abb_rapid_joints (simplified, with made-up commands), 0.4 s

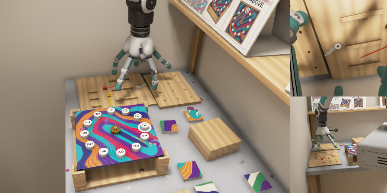R joints 23 54 82 0 44 -86, 627 -245 64, 0 0 -100, 47 88 0, 150, tips 0 -81 147, 113 -37 129, 49 68 147, -49 68 147, -113 -36 129. Torso joints 787. Base. Camera -54 -497 510, 77 25 -59, 35 -94 5
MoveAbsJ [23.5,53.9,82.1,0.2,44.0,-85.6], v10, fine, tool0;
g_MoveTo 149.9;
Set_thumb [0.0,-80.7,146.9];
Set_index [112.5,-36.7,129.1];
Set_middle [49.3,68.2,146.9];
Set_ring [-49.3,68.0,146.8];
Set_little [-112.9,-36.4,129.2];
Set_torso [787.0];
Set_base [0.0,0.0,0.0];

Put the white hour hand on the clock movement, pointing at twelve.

MoveAbsJ [24.8,52.8,84.2,0.2,43.0,-74.3], v50, fine, tool0;
g_MoveTo 122.6;
Set_thumb [0.0,-71.1,146.9];
Set_index [113.2,-37.0,129.5];
Set_middle [39.4,53.9,146.9];
Set_ring [-39.4,54.8,146.8];
Set_little [-112.1,-36.6,129.8];
